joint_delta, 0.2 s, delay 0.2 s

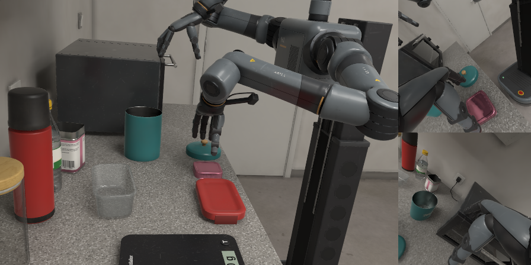R joints 84 55 -51 113 -112 97 -109, 483 -21 282, 0 0 -100, 100 0 0, 96, tips 17 -13 122, 29 106 124, 6 107 125, -18 107 121. L joints 1 73 -1 128 106 -77 -54, 409 256 89, 0 0 -100, 0 100 0, 96, tips 17 13 122, 29 -102 125, 6 -107 125, -18 -107 121. Torso joints 711. Camera 605 1200 450, -16 -93 -33, -99 14 9

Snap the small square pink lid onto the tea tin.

R499500500501499499500500 L481481445476453536456499t500500500i501496499r500500500
